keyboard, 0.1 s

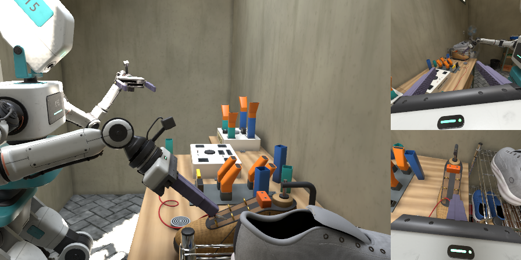R 37 307 574, 75 66 3, 4 0 -100, 0. L -257 108 1340, 49 15 -86, -86 -7 -50, 128. Base. Camera 431, 0 22 98, 100 -1 0

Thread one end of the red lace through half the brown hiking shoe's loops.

-
